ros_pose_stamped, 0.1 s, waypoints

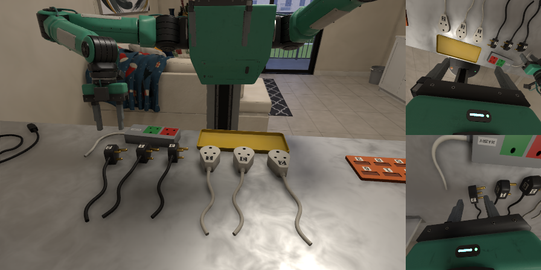R 490 -378 101, 25 2 -97, -7 100 0, 50. L 497 -68 332, 0 0 -100, 0 -100 0, 110. Camera 1086 -104 409, -87 -1 -50, 0 100 -1
right_pose: {position: {x: 0.4899, y: -0.3785, z: 0.1014}, orientation: {x: -0.034, y: 0.991, z: 0.004, w: 0.128}}
right_gripper: {position: 0.0497}
left_pose: {position: {x: 0.4966, y: -0.0676, z: 0.3325}, orientation: {x: -1.000, y: 0.000, z: 0.001, w: 0.001}}
left_gripper: {position: 0.1100}

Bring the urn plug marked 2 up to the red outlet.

right_pose: {position: {x: 0.4939, y: -0.3790, z: 0.0887}, orientation: {x: -0.034, y: 0.992, z: 0.005, w: 0.124}}
left_pose: {position: {x: 0.4966, y: -0.0677, z: 0.3327}, orientation: {x: -1.000, y: 0.000, z: 0.000, w: 0.001}}
